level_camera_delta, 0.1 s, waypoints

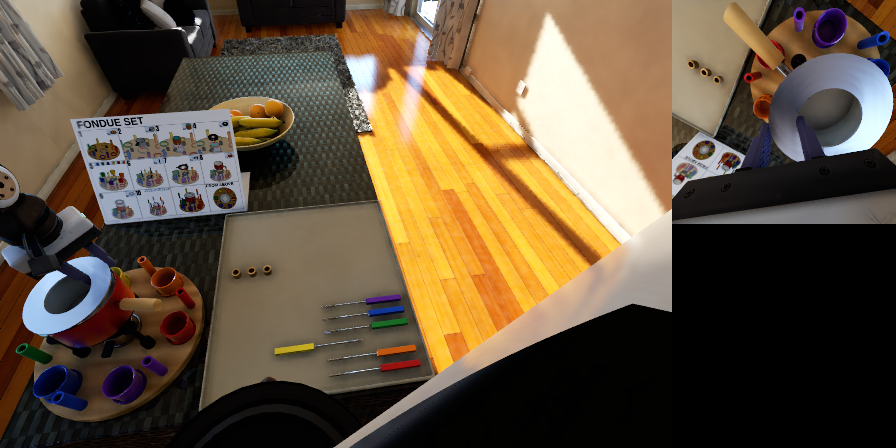R -449 489 310, 8 99 9, -61 11 -79, 35. Base. Camera 1432, 0 76 65, 100 0 0

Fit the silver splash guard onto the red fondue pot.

R500510500493500506487 B500500500
